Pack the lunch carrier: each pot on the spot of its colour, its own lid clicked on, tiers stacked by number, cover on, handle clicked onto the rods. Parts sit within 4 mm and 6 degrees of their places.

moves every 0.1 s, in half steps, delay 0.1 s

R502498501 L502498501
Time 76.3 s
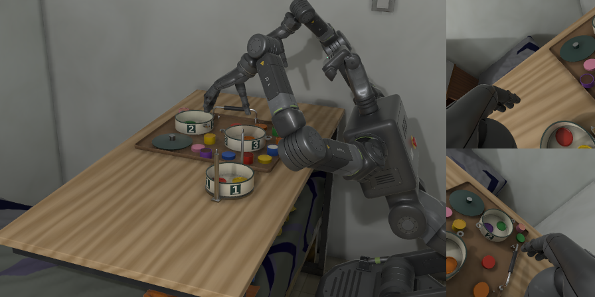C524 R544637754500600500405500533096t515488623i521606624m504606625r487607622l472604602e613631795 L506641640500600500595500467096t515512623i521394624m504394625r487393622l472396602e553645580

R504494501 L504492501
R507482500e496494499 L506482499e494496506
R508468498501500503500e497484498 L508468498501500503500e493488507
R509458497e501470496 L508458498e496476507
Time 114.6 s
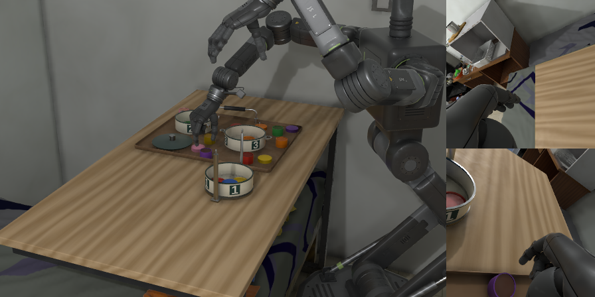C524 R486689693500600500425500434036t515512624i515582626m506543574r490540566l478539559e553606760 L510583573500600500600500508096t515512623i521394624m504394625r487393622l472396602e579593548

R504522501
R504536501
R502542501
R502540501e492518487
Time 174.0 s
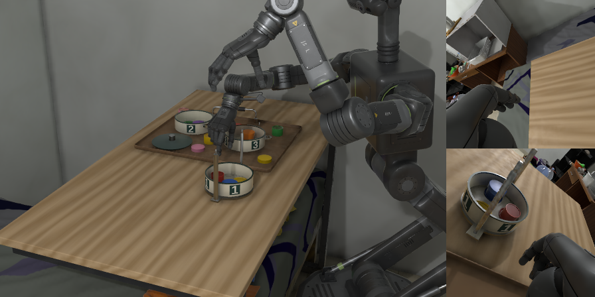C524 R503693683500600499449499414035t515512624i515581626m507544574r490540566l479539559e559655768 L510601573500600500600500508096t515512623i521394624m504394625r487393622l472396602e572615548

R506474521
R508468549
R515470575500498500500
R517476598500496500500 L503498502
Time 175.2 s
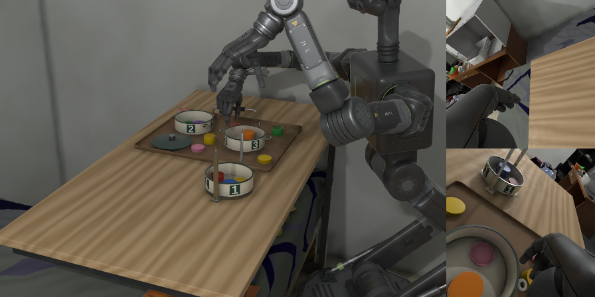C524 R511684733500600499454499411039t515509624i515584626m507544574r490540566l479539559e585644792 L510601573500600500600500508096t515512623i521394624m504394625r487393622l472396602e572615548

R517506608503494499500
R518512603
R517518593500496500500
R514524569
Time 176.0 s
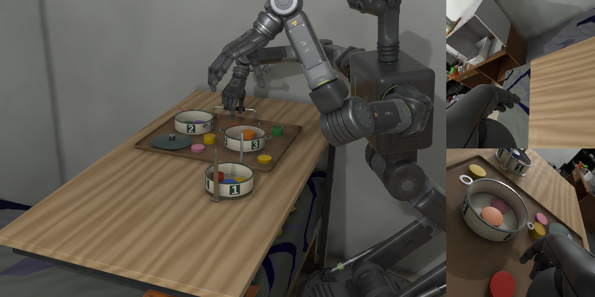C524 R515691762500600500457500409039t515509624i515584626m507544574r490540566l479539559e598638797 L510601573500600500600500508096t515512623i521394624m504394625r487393622l472396602e572615548

hold
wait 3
R503496495
hold
R502496497
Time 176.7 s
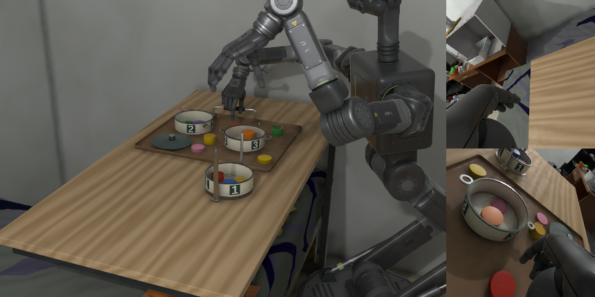C524 R515691762500600500457500409039t515509624i515584626m507544574r490540566l479539559e598638797 L510601573500600500600500508096t515512623i521394624m504394625r487393622l472396602e572615548

hold
hold
R503508499
R503522499
R503538499
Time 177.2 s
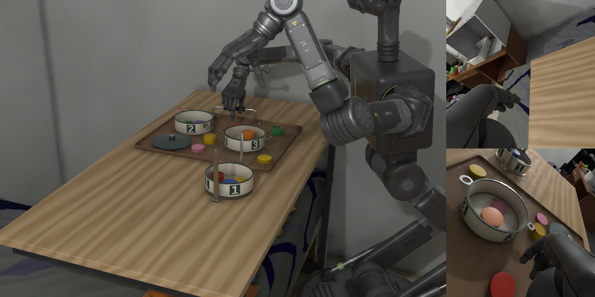C524 R515691762500600500457500409039t515509624i515584626m507544574r490540566l479539559e598638797 L510601573500600500600500508096t515512623i521394624m504394625r487393622l472396602e572615548

R500544500
R502540501
R503530499500500500500e494502498
R504516498
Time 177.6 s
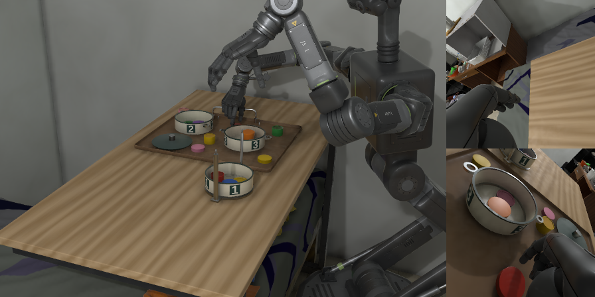C524 R515699762500600500458500409039t515509624i515584626m507544574r490540566l479539559e597640797 L510601573500600500600500508096t515512623i521394624m504394625r487393622l472396602e572615548

hold
hold
hold
Rt500503500i500498500
Rt500509500i500493500
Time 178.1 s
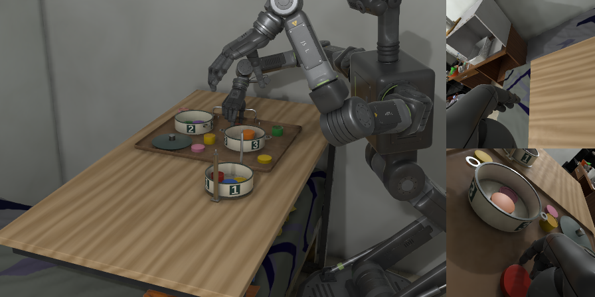C524 R515702762500600500458500409039t515509624i515584626m507544574r490540566l479539559e597640796 L510601573500600500600500508096t515512623i521394624m504394625r487393622l472396602e572615548

Rt500512500i500489500
Rt500511500i500488500
Rt500498500i500498500
Rt500504499i501493499m500500499r500500499
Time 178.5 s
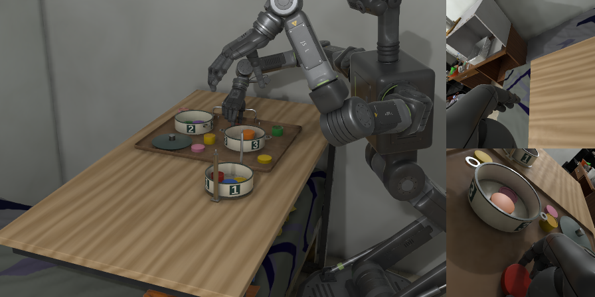C524 R515702762500600500458500409028t515517625i515577626m507544574r490540566l479539559e597640796 L510601573500600500600500508096t515512623i521394624m504394625r487393622l472396602e572615548

Rt501512497i502487497m500500497r500500497l500500497
Rt501518497i502484497l501500497
R501494498m500500497r500500497
R499478497t501519497i501483497m500500497r500500497l501501498
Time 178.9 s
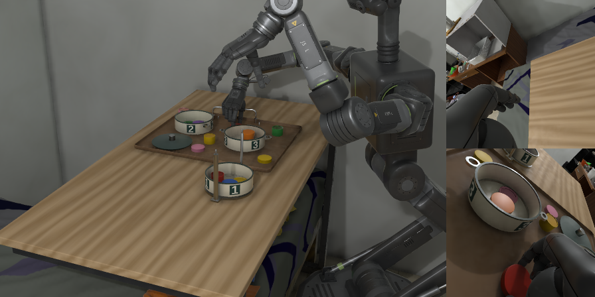C524 R515702762500600500458500409027t515517624i515575625m507544571r490540563l479539557e597640796 L510601573500600500600500508096t515512623i521394624m504394625r487393622l472396602e572615548

R498458492m500500497l500500498
R497436469m500500497r500500497l500500498
R495426443i502482496m500500497l500500498
R490434414m500500497r500501497l500501498
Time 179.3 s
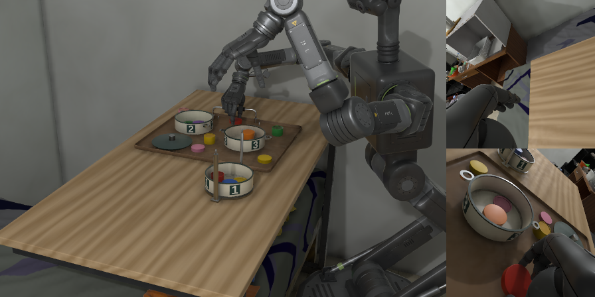C524 R514695760500600500458500409027t515518624i514576625m507544568r491540560l479540554e597638797 L510601573500600500600500508096t515512623i521394624m504394625r487393622l472396602e572615548

R486456395
R482476382m500501498l500501498
R483486381t501518497m500501498r499501499
R485492379e436526467
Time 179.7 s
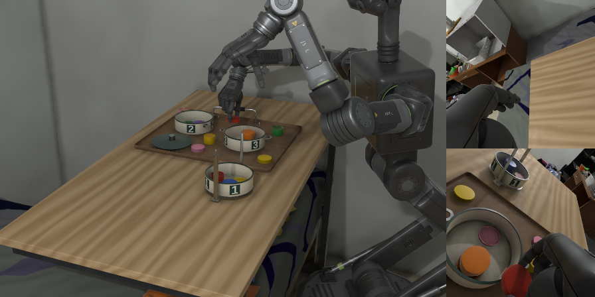C524 R511686737500600500458500409027t515518624i514575625m507545564r491541557l479541552e589642794 L510601573500600500600500508096t515512623i521394624m504394625r487393622l472396602e572615548

R485492379e432522462
R485492382r500501499l500501500e429522455
R485494382e426524448
R483496381e425522440
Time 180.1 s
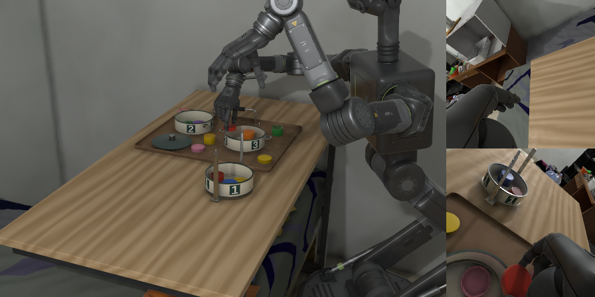C524 R508685716500600500458501409027t515517624i514575625m507545563r490542557l478541551e576647786 L510601573500600500600500508096t515512623i521394624m504394625r487393622l472396602e572615548

R483498381
R485496379
R485498382
R483500381
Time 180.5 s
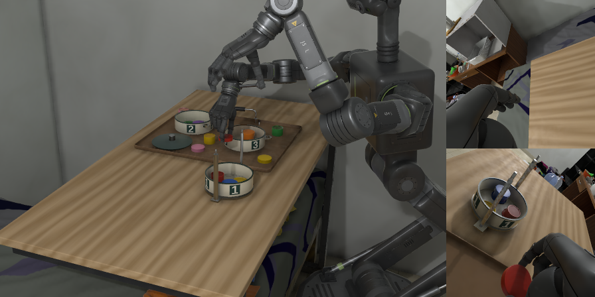C524 R504684689501600500458501409027t515517624i514575625m507545563r490542556l478542551e561651773 L510601573500600500600500508096t515512623i521394624m504394625r487393622l472396602e572615548

R483502381
R485504382
R485504382e451498405
R485504386
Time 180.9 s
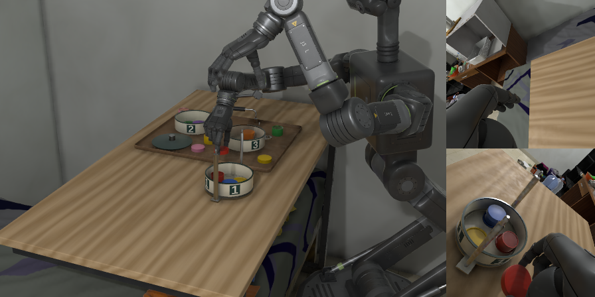C524 R501685665501600501458501409027t515517624i514575625m507545563r490542556l478542551e549653755 L510601573500600500600500508096t515512623i521394624m504394625r487393622l472396602e572615548

R485506396
R490510418
R493512445
R498508474
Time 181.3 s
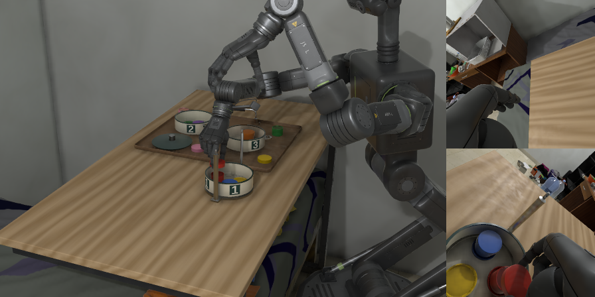C524 R498687646501600501458501409027t515517624i514575625m507545563r490542556l478542551e542653737 L510601572500600500600500508096t515512623i521394624m504394625r487393622l472396602e572615548

hold
hold
hold
hold
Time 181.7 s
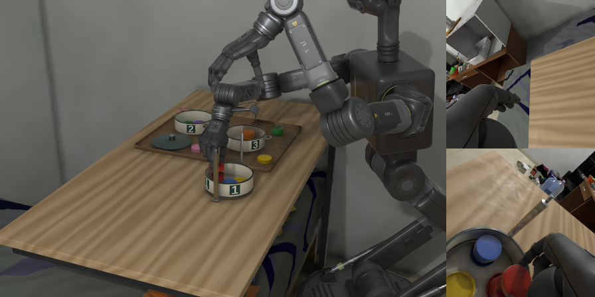C524 R497688643500600500458500409027t515517624i514575625m507545563r490542556l478542551e541654734 L510601573500600500600500508096t515512623i521394624m504394625r487393622l472396602e572615548

hold
hold
R501498506
hold
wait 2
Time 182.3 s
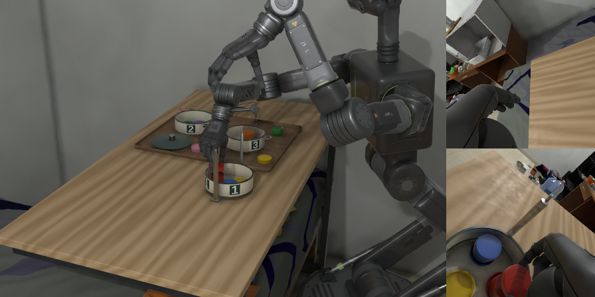C524 R497688643500600500458500409027t515517624i514575625m507545563r490542556l478542551e541654734 L510601572500600500600500508096t515512623i521394624m504394625r487393622l472396602e572615548

R504510501503500499500
R507522500506500502500
R506528502
R503524502
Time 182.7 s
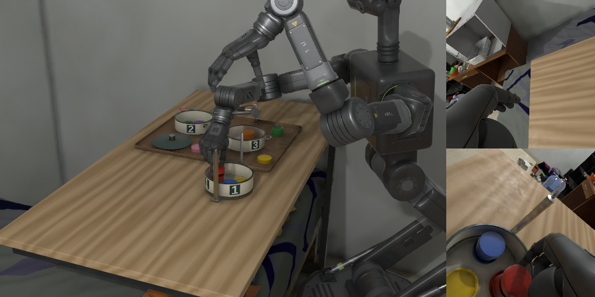C524 R498691643500600503458502409027t515517624i514575625m507545563r490542556l478542551e541654733 L510601572500600500600500508096t515512623i521394624m504394625r487393622l472396602e572615548

R501522503
R501518503
R502512501
R502504501
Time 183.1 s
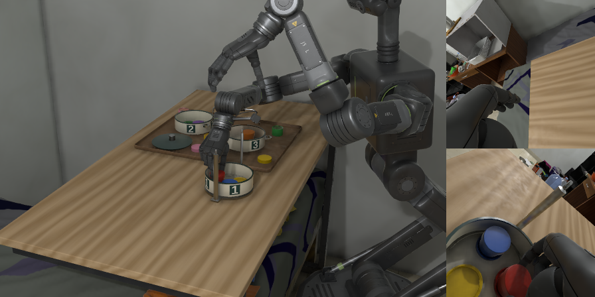C524 R498696643499600503458502409027t515517624i514575625m507545563r490542556l478542551e542657733 L510601572500600500600500508096t515512623i521394624m504394625r487393622l472396602e572615548

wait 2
R501500503t500509499i501492499
R501498503t500501500i500500501
R502496504t500499500i500501500
Rt500499500i500501500
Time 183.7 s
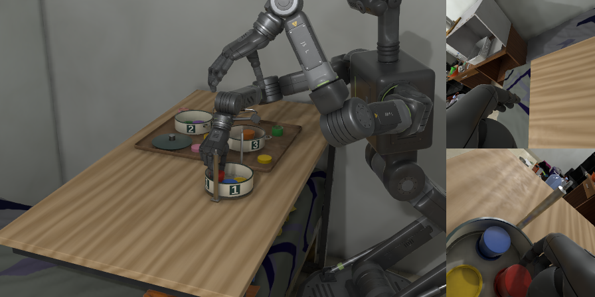C524 R498695643499600503458502409029t515516625i514576626m507545563r490542556l478542551e542657733 L510601572500600500600500508096t515512623i521394624m504394625r487393622l472396602e572615548

R502490501t500498500i500501500
R502480501t500497500i500502500
R502472501t500496500i500504500m500499504r500500503l501498502
R503474502t501498500i501503500m500498507r500499504l500499503
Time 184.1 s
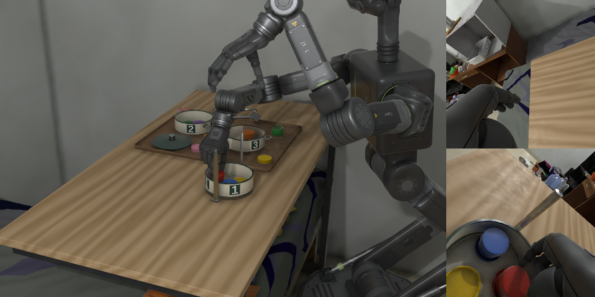C524 R498693643499600503458503410033t514513625i514578625m507545563r490542556l478542551e542656733 L510601572500600500600500508096t515512623i521394624m504394625r487393622l472396602e572615548

R502482501m500498507r500497504l500498505
Rm500500506r500499505
Rm499501504r500500504
Rr500501503l501500502
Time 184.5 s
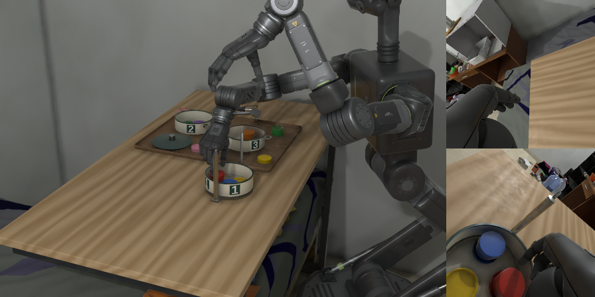C524 R498691643499600503457502410035t515512625i515581625m507543572r490540562l478540556e541655733 L510601572500600500600500508096t515512623i521394624m504394625r487393622l472396602e572615548

Rm500500502r500500502
R501498503t500506500i500494500r500500502l501500503
R498500503t500511500i500489500
R498502503t500512500i500488500
Rt499511500i500487500
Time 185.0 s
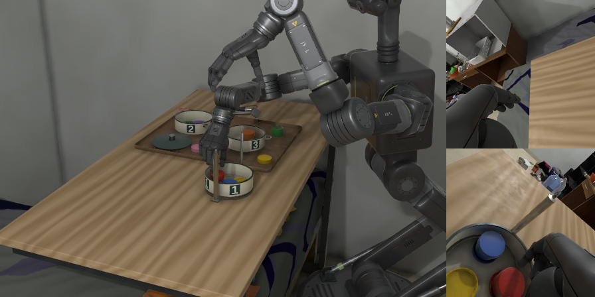C524 R497691643499600503458502410027t515517625i515575626m506543574r490541566l479539559e541655733 L510601572500600500600500508096t515512623i521394624m504394625r487393622l472396602e572615548

R502500501t500511500i501487500
Rt500511500i500493500
Rt500505500i500494500
Rt500505500i500497500
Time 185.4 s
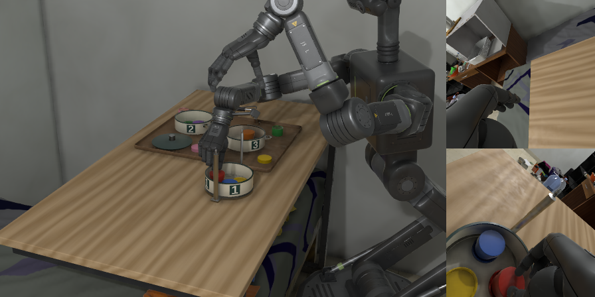C524 R497691643499600503458502409007t515530625i516561626m506543574r490541566l479539560e541655733 L510601572500600500600500508096t515512623i521394624m504394625r487393622l472396602e572615548

R502500501t500504499i501495499l500500499
Ri500499500l500499500
R502504504t500501500
R502508504i500501500
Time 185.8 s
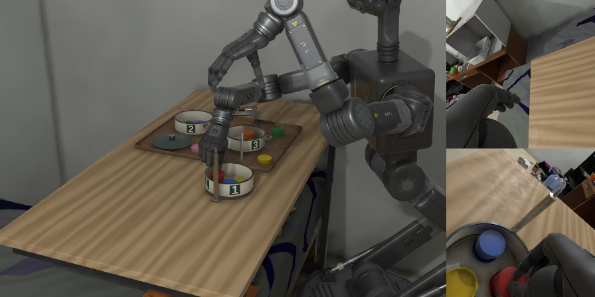C524 R497692643499600503458503409000t515536624i516556625m506543574r490541566l479539559e541655733 L510601572500600500600500508096t515512623i521394624m504394625r487393622l472396602e572615548

R502514504
R502522504
R502528504
R502534504
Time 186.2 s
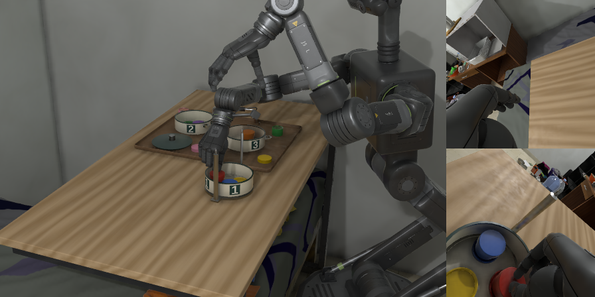C524 R497692643499600502458501409000t515536625i516556625m506543574r490541566l479539560e542656733 L510601572500600500600500508096t515512623i521394624m504394625r487393622l472396602e572615548

R502538504
Rt500501500i500502501
hold
Rt500502500
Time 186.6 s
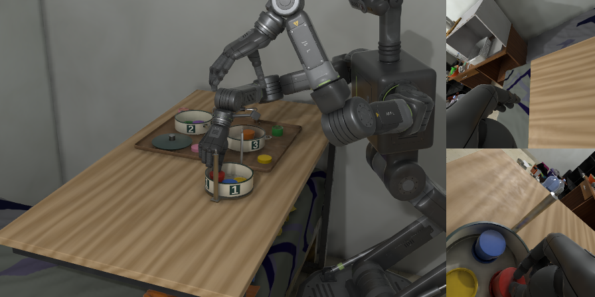C524 R497692643498600502457501410000t515535625i516555625m506543574r490541566l479539560e542656733 L511601573500600500600500508096t515512623i521394624m504394625r487393622l472396602e572615548

hold
R503534507t500500499i499506501
R503516507t499494499i498513500e499498504
R503496507t499486499i498521500
R502476508t500477499i499529499
R502460516t500474499i499532498
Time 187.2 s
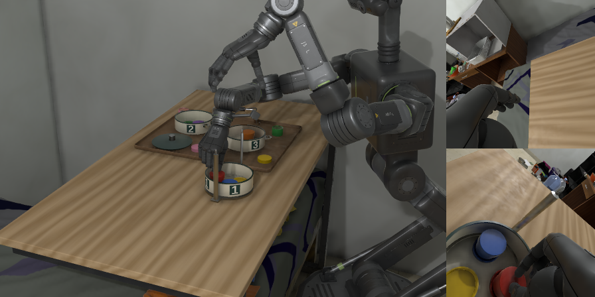C524 R497692643500600503458502409007t515531624i516563624m506543574r490541566l479539560e541655733 L510601572500600500600500508096t515512623i521394624m504394625r487393622l472396602e572615548

R501452539499508502500t500487500i500511499
R498456561500520500500t500497501i500498501
R495470576500538500500i500492502
R493484582500554500500
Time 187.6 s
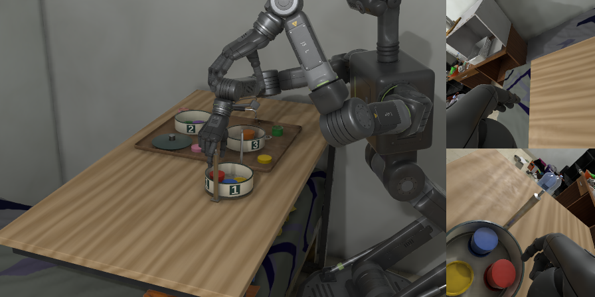C524 R497685650499600503452502412040t515510624i515587624m506543574r490541566l479539560e542651739 L510601572500600500600500508096t515512623i521394624m504394625r487393622l472396602e572615548

R493496594498562499500
R491500607498564499500
R491504614500564500500e534498571
R490506616499564502500e535496567
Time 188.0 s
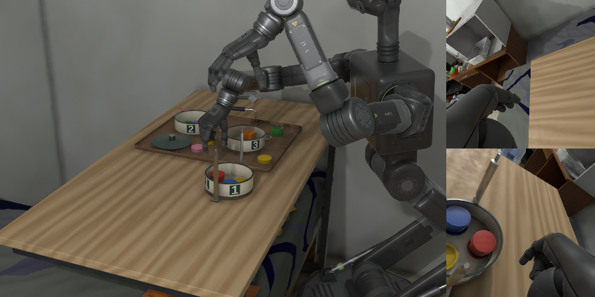C524 R495683668501600502422502438036t515511624i515582625m506543574r490541566l479539560e547651752 L510601572500600500600500508096t515512623i521394624m504394625r487393622l472396602e572615548

R491506614499562502500
R490506616500562500500
R490504616500562500500
R491504614500562500500
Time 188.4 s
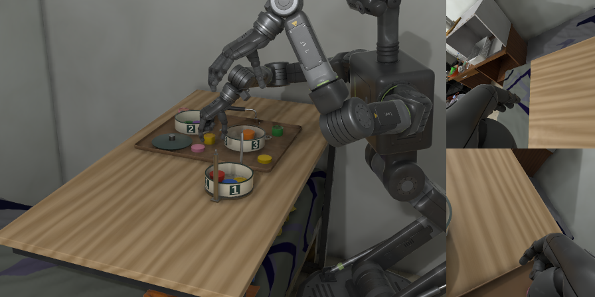C524 R493684689500600501404501472036t515511624i515582625m506543574r490541566l479539560e554651765 L510601573500600500600500508096t515512623i521394624m504394625r487393622l472396602e572615548

R491504607500564500500
R492504598500564500500e519494522
R493506582502556501500
R494506573502546501500
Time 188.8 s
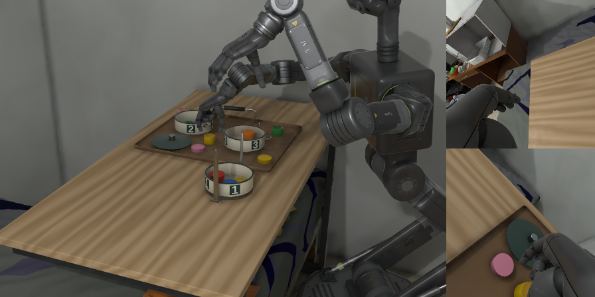C524 R490686713501600500402501521036t515511624i515582625m506543574r490541566l479539560e560651772 L510601573500600500600500508096t515512623i521394624m504394625r487393622l472396602e572615548

R497510558500528500500
R497512544500512500500
R499508526
R501502510
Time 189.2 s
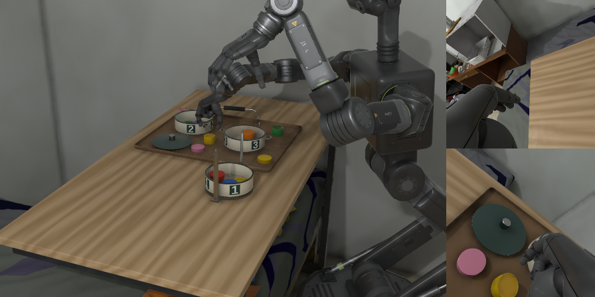C524 R489688725500600500409500542036t515511624i515582625m506543574r490541566l479539560e563651775 L510601573500600500600500508096t515512623i521394624m504394625r487393622l472396602e572615548

hold
hold
hold
hold
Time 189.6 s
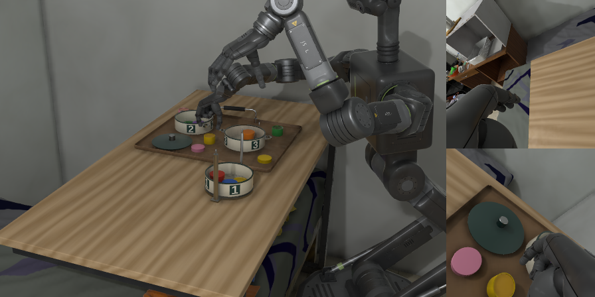C524 R489688727500600500409500542036t515511624i515582625m506543574r490541566l479539560e564651775 L510601573500600500600500508096t515512623i521394624m504394625r487393622l472396602e572615548

R502498497
hold
hold
hold
R502508501
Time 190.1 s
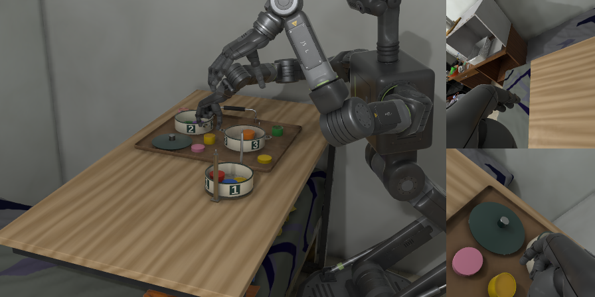C524 R489688726500600500409500542036t515511624i515582625m506543574r490541566l479539560e563651775 L510601573500600500600500508096t515512623i521394624m504394625r487393622l472396602e572615548

R502522501
R502538501
R502544501
R502540501
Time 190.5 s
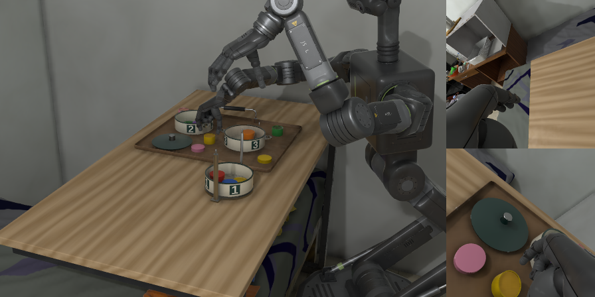C524 R489694726500600500409500542036t515511624i515582625m506543574r490541566l479539560e564653775 L510601573500600500600500508096t515512623i521394624m504394625r487393622l472396602e572615548

R503530499
R503516499
hold
hold
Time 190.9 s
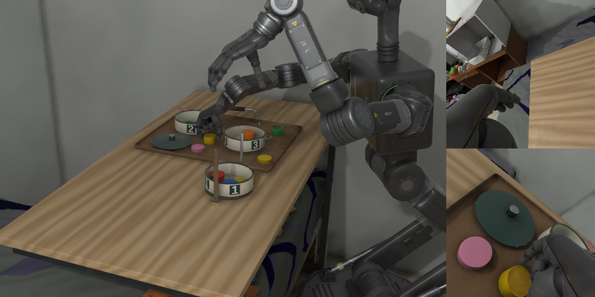C524 R489699726500600500409500542036t515511624i515582625m506543574r490541566l479539560e565655775 L510601573500600500600500508096t515512623i521394624m504394625r487393622l472396602e572615548

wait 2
Rt500501500i500497500
Rt500506500i500491500
Rt500510500i500488500
Rt500511500i500488500
Rt500510500i500495500
